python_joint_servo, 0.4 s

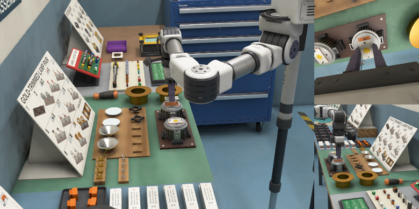R joints -41 86 87 132 91 94 92, 564 -153 98, -1 0 -100, -6 -100 0, 29. Torso joints 596. Base. Camera 766 1242 741, -10 -90 -43, -99 12 -2
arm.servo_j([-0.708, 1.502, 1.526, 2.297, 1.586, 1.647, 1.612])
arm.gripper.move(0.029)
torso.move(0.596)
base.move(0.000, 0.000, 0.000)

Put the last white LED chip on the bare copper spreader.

arm.servo_j([-0.714, 1.489, 1.560, 2.297, 1.618, 1.630, 1.618])
arm.gripper.move(0.021)
